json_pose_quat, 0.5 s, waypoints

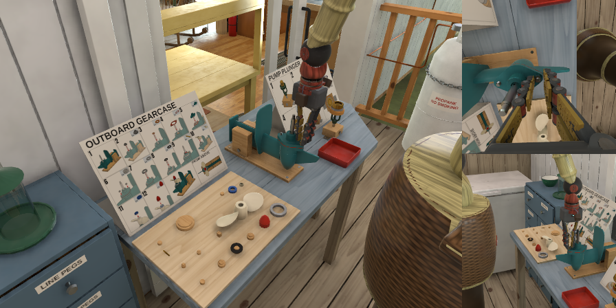R 538 -41 171, 0 0 -100, -99 -15 0, 17. Base. Camera -74 652 764, 67 -45 -60, -56 -83 0
{"arm": {"position": [0.538, -0.041, 0.171], "rotation": [0.001, -0.759, 0.651, 0.002], "gripper": 0.017}, "base": [0.000, 0.000, 0.000]}

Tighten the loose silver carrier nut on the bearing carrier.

{"arm": {"position": [0.540, -0.040, 0.162], "rotation": [-0.002, -0.909, 0.417, 0.003]}}
